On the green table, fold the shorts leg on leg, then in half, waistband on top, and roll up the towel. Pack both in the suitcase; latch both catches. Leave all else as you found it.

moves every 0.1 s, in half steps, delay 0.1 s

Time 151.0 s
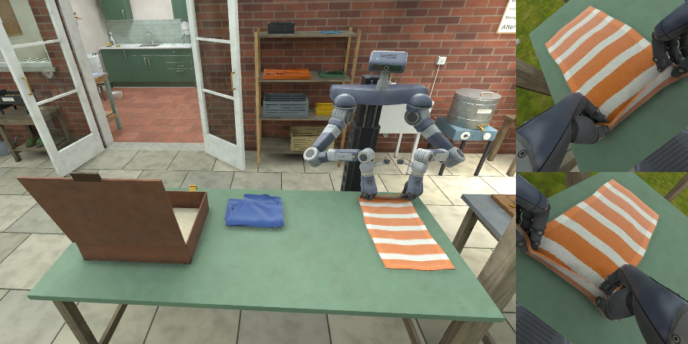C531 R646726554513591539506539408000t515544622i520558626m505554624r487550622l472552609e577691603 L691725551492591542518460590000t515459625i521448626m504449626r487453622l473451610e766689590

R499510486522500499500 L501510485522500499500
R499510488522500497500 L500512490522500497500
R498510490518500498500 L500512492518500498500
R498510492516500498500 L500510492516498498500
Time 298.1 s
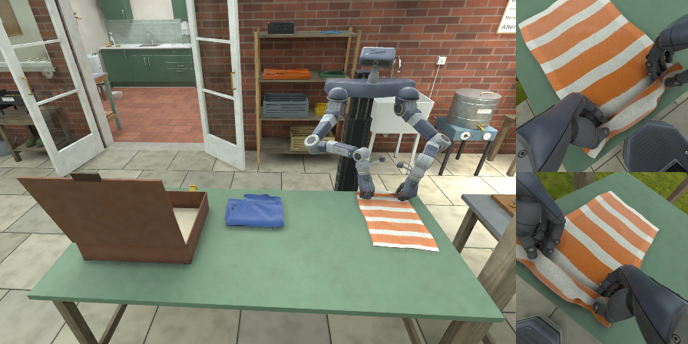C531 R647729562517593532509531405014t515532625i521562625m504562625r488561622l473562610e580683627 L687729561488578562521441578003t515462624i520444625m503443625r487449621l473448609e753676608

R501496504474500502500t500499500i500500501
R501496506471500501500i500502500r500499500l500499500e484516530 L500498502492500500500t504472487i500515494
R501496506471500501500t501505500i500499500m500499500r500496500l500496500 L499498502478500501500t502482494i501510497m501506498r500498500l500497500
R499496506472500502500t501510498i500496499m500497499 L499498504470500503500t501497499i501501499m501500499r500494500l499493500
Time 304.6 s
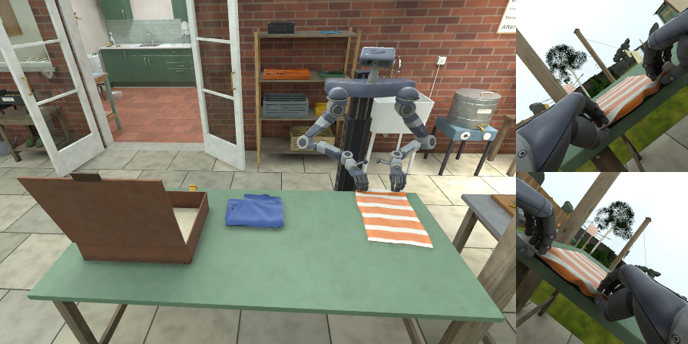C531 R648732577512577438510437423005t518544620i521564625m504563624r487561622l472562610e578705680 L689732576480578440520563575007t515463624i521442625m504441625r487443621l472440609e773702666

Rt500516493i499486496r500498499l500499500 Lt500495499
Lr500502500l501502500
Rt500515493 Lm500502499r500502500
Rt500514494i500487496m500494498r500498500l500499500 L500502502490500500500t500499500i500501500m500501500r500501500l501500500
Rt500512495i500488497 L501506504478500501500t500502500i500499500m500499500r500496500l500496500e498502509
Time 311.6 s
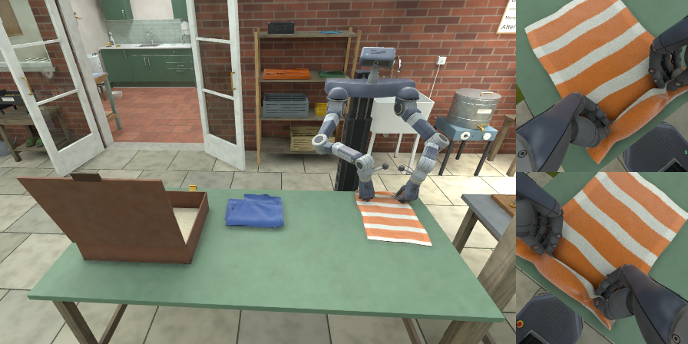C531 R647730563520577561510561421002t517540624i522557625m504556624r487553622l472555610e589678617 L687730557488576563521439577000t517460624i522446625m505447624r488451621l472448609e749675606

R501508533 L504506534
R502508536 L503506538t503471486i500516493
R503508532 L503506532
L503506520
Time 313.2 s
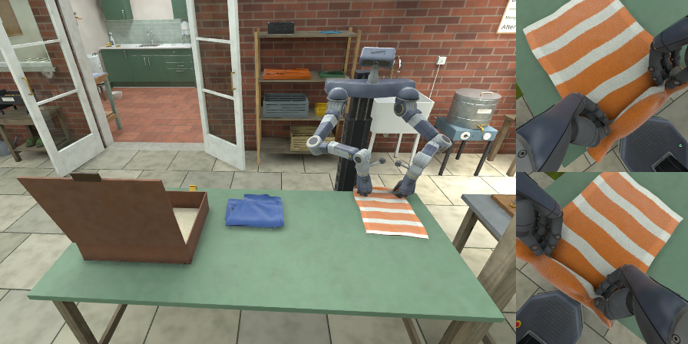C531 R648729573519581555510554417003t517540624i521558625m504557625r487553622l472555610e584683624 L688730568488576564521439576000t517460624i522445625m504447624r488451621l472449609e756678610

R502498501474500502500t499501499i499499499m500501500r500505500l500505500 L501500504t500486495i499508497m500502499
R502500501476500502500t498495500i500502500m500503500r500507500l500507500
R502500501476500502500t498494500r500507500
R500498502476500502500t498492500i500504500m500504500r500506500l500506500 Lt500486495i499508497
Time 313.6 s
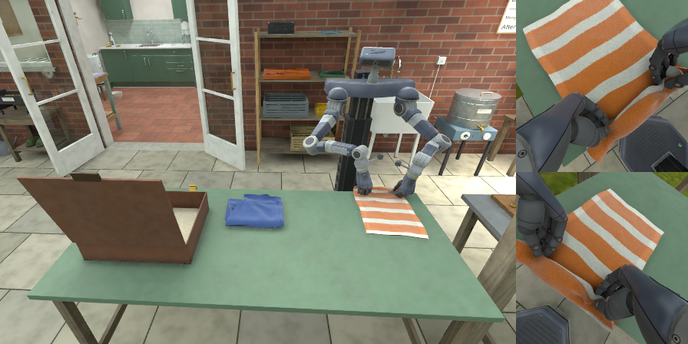C531 R648729572518591538509537407008t516537624i521560625m504560625r487559622l472560610e580686630 L688730568489576564521439576000t517460624i522445625m504447624r488451621l472449609e756678611

R500498502476500502500t498493500
R501496504473500500500t498494500i500502500
R501496506471500501500t499495500i500501500l500502500 L500500502498500500500
R501496506470500503500e489516533 L499498502484500502500t500490496i499506498m500501499r500498500l500498500
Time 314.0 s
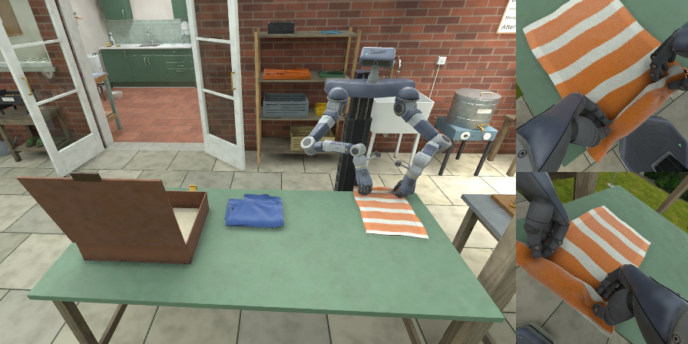C531 R648729571517597519509518402019t515529624i521563625m504563625r487563622l472565610e577690636 L688730568488576564520439576000t516460624i521445625m504447624r488451621l472449609e756678611

R501496506470500503500 L499498502469500501500t499499499i500501500m500497501r500493500l499494500
R502496508471500501500 L499498502467500501500t499504500i500498500m500495501l500493500e530508522
R500498508471500501500t500503500i500498500m500499500r500494500l500494500 L499498502474500502500t499505500i500497500m500494501r500491500l501492500
R499498506470500503500t501508499i500496499m500497499 L499498502476500502500t498506500i500495499m500494500r500492500l501493500
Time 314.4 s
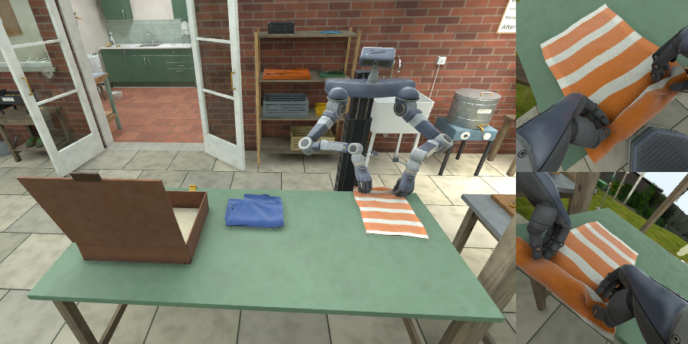C531 R648728572516599497509495401021t515527624i521563625m504563626r487563622l472566610e575694645 L688730568488587547521456587004t516462624i521443626m504443625r488445621l472443609e761680614

R501494506472500502500t501510498i500495499 L499498502476500502500t499506500i500496500m500496500
R501482506r500497499l500497499 L500496502476500502500t499507500i500496500m500497500r500496501l500496500
R501472506502500500500t500504499e494486485 L500496500476500502500t499506500m500498500l500497500
R501480514506500501500t500499500i500501500r500501500l500501500e492486483 L499498502476500502500
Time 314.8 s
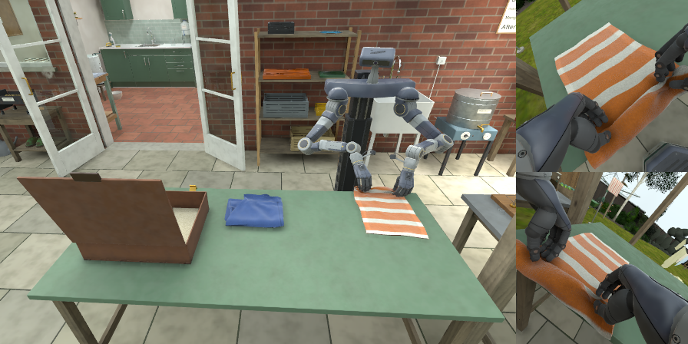C531 R648725572515597482509481402009t516536622i521559625m504560625r487557622l472559609e576699653 L687729567487594530521473594016t515469624i521438625m504438625r488438622l472437609e765682619

R502492526506500501500t500495502i500504501m500503501r500506500l500506500 L501496504472500502500t500503500i500499500m500499500r500499500
R501498533506500499500t499493502i500506501m500504501r500508500l500508500 L502496508470500503500l500499500
R501500533506500499500t499493502i500506501m500505501r500508500l500508500 L500496508472500502500t500500501i500499500m500499500
R503508520510500500500 L499496506472500502500e512518532
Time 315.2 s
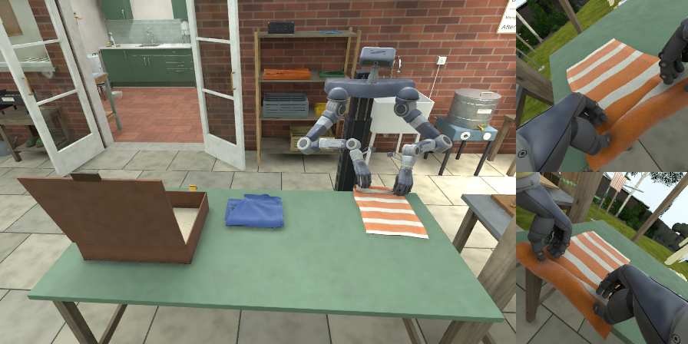C531 R648723578515598487509485402017t515531624i521563625m504563625r487563621l472565609e574698652 L687729567485598510522494597020t515473624i521437625m504437625r488437622l472435609e769687626

R501518506516500500500t500497500i500503500m500503500r500503500l500503500 L501496506471500501500i500501500m500501500r500502500l500502500
R500520500518500500500t500498500 L501498506471500501500t500498500i500499500m500499500r500499500l500499500
R500518502518500498500t500498500i500502500m500502500r500502500l501502500 L499496506474500502500i500499500m500499500r500499500l500499500
R500512502516500498500t500498500 L499480506t500497499i500499500m500499500
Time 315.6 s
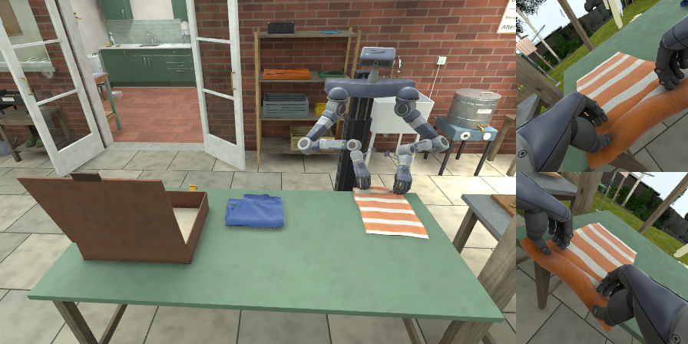C531 R649727579515599498509497400024t515527624i521566625m504567626r487567621l472569609e575697651 L687728567484598488522515596020t515472625i521437625m504437625r488437622l472435609e771692634

R500506502512500499500 L500470508500502500500r500499500l500499500
L500478518504502499500t500499500
L501492533506500499500t500501500i500499500m500499500r500499500l500499500
L503498540506498501500e509500510
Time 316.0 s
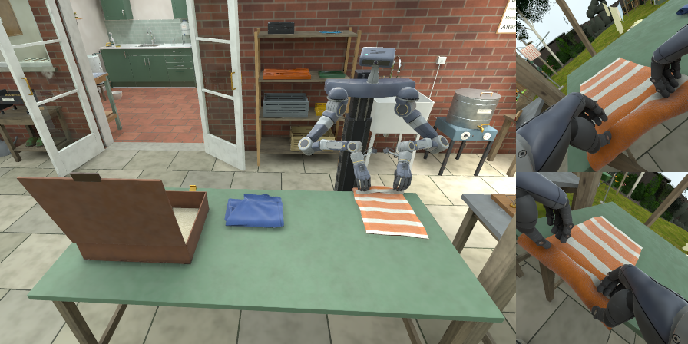C531 R649728580516599506509504400027t515526625i521567626m504567626r487568622l473570609e576696648 L687723570484598487522517596019t515470624i521436625m504436625r488435622l472433609e772692636

L503500540506500501500t500502500i500498500m500498500r500498500l500498500
L502508524510500500500t500502500
Rm501501499 L500516508516500498500t500502500i500498500m500498500r500498500l500498500
L499520502518500498500t500502500
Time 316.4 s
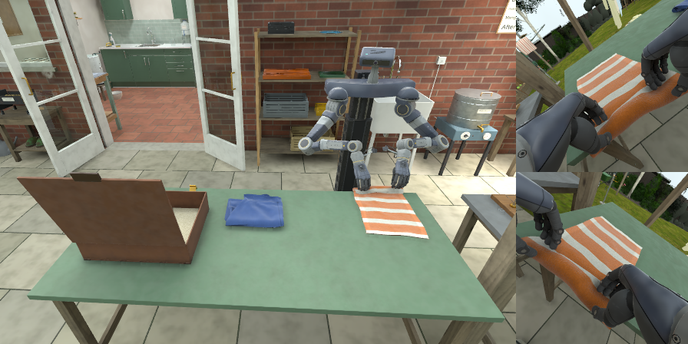C531 R649728580516599505509504400027t515526625i521567626m504568626r487568622l473570609e575696648 L688725577484598493522510597022t515472624i521434625m504434625r487434622l472432609e773692638

L499518502518500498500t500502500i500498500m500498500r500498500l500498500
L501512504516500498500
L500506502512500499500
hold
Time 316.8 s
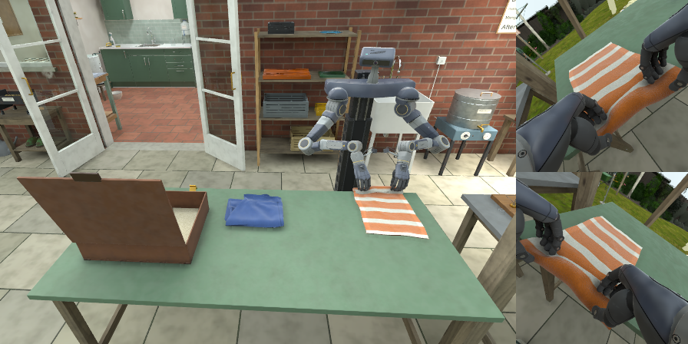C531 R649728580516599505509504400027t515526624i521567626m505568625r487568622l473570609e575696648 L688728577485599506522497598026t515474624i521432625m504432625r487432622l472430609e772691634

Rm500500501 L500500502502500500500
hold
hold
R493502506496500501500t500496500i500504500m499504501r500504500l500504500 L507502504494500501500t500503500i500497500m500497500r500497500l500497500
R486504511490500502500m499505500 L512504507490500500500t500505500i500496500m500495500r500495499l500496500
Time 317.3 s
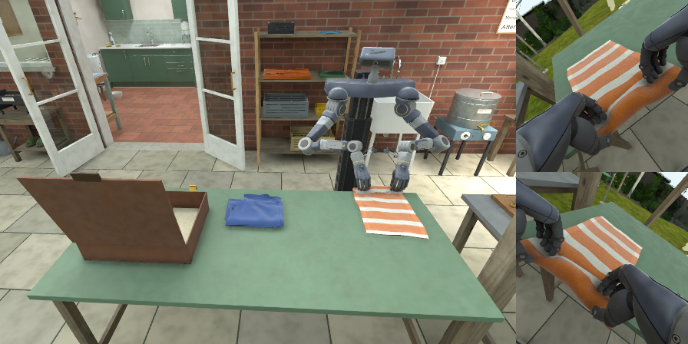C531 R649728580516599505509504400027t515526624i521567626m504568625r487568622l473570609e575696648 L688728578485599508522495597027t515474624i521432625m504432625r487431622l472430609e772691633

R491502514488500501500t500493500i500507500m499509500r500507500l500507500 L510504508488500501500i500495500m500494500r500494499l500495500
R497502513488500501500t500497500i500503500m500506500r500504500l500502500 L506502509488500501500t500504500m500494500r500495500
R498504511488500501500t501493500i500507500m500510500r500509500l500507500 L504502507488500501500t501504500i500495500m500493500r500494500l500496500
R498504511488500501500t501497500i500503500m500506500r500504500l500503500 L502504508486500501500t501504500i499495500m500494500l500497500
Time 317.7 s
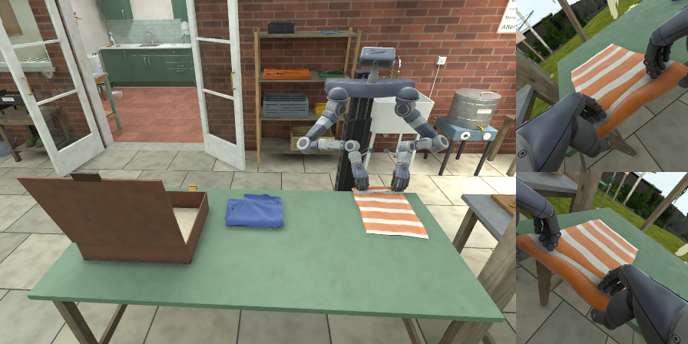C531 R647729582515599497509496400040t514520624i521574626m504575625r487575622l473576609e574699655 L690729579484599499522504597037t514478624i521427625m504426625r488426621l472425609e774693639

R498506511482500502500t500494500i500505500m500509500r500506500l500506500e496506536 L502506508478500501500r500498500e507514537
R500508508474500502500t500497500l500503500e497508548 L500508508472500502500t500503500i500497500m500496501l500498500e505518550
R500510508469500501500t500496500i500504500m500506500r500503500l500503500e501512555 L500508508470500503500m500498501e501522559
R500510508469500501500t500497500i500503500m500505500r500502500l500503500e502510555 L502510508467500501500m500498501l501498500e500522562
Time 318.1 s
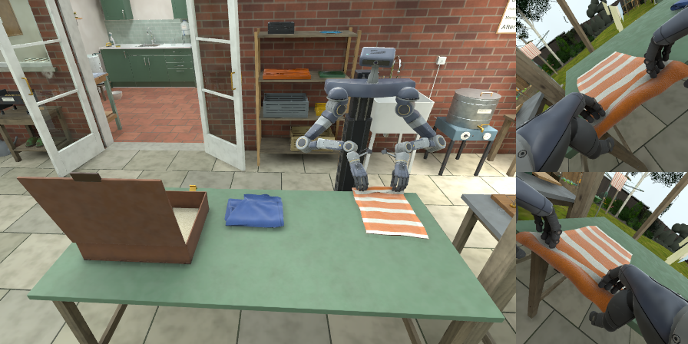C531 R647730583514598486509484402050t515515625i521578626m504582625r487581622l473581609e574701663 L690730579484598486522517596045t515482624i521423625m504421625r488422621l472422609e775696648

R499510506470500503500m500503500r500501500 L501510506467500501500t500501500e496520561
R499512504470500503500t500497500i500502500r500501500l500503500 L501510504467500501500t500501500r500499500l500498500e492518561
R499512504469500501500t500498500m500497500l500501500 L501510504467500501500m500499500l500499500e491516558
R501510504469500501500t500502500i500498500m500496500r500497500l500497500e506504536 L501510504468500503500t500498500i500504500m500504500r500503500l500503500e494510545
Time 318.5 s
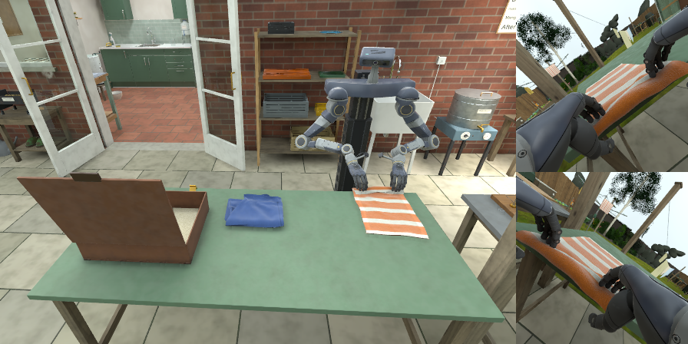C531 R647733583513591460510459409058t515512625i521582626m504587625r487583622l473585609e574702676 L690732580482590460521543588048t515484624i521421625m504420626r488422621l473420609e774701662

R502506500476500502500m500495500r500497500e502500516 L500508500472500502500t500494500i500503500m500502500r500505500l500505500e497504523
R501502496482500502500t500505500i500495500m500495500r500495500l500496500 L499504496474500502500t500497500i500503500m500504499r500503500l500503500e500500502
R499500494484500502500t500504500m500495500r500496500l500497500e500500502 L499502494476500502500t500496500i500505500m500506499r500504500l500504500e502496491
R499500494484500502500t500504500i500495500m500495500r500495500l500496500 L499500494476500502500t500496500i500505500r500505500l500505500e503496485
